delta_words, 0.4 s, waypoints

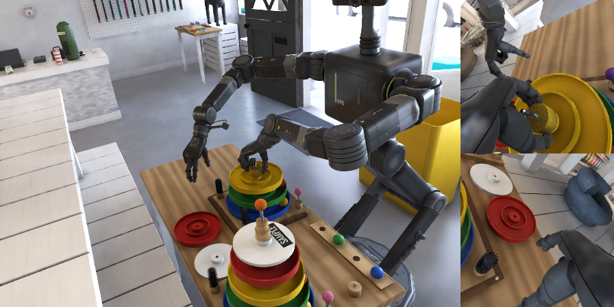R -190 712 1183, 0 100 0, -48 0 -88, 96, tips 15 -11 123, 24 105 125, 6 105 126, -10 40 66, -21 39 60. L 22 675 1106, 0 100 0, 85 0 -52, 48, tips 15 -15 125, 24 -78 126, 6 -78 125, -10 -40 66, -21 -39 60. Base. Camera 845, -5 48 88, 99 10 0

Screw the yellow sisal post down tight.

R left 1 away 1t500499500i500499500m500500500r500500499l500500499 L left 1 down 1 ccw 1 close 7t500495500i500506499m500504500r500500500l500500499 B501500500
